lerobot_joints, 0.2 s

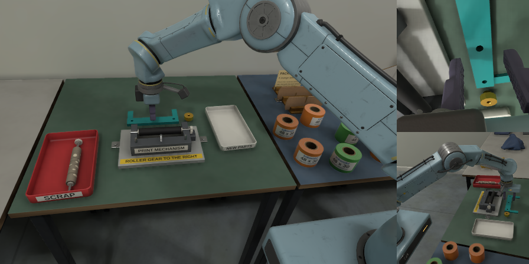R joints -33 62 15 62 -35 69 -59, 572 423 43, 0 -1 -100, 100 -2 0, 41. Torso joints 504. Camera -63 432 510, 75 -18 -64, -18 -98 7
{"j1.pos": -32.6, "j2.pos": 61.8, "j3.pos": 15.3, "j4.pos": 62.1, "j5.pos": -34.8, "j6.pos": 68.7, "j7.pos": -59.3, "grip.pos": 57, "t1.pos": 504.5}

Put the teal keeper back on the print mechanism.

{"j1.pos": -32.7, "j2.pos": 62.3, "j3.pos": 15.2, "j4.pos": 61.9, "j5.pos": -34.7, "j6.pos": 68.2, "j7.pos": -59.0, "grip.pos": 57, "t1.pos": 504.4}
